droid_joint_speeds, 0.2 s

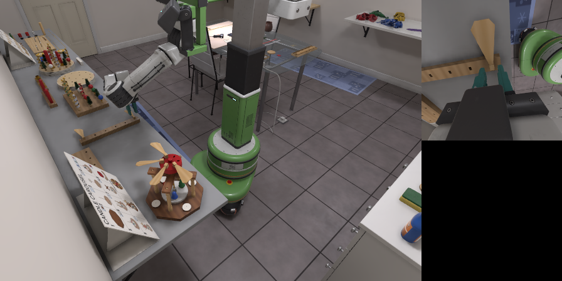R joints 1 62 109 100 -60 -81 -18, 513 -312 836, -1 4 -100, -100 0 1, 28. Torso joints 516. Base. Camera 952 977 1718, -48 -58 -66, -78 63 1

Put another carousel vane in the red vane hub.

[-0.01, -0.12, 0.09, -0.16, 0.11, 0.12, 0.08, 0.71, 0.000, 0.000, 0.000, 0.00]
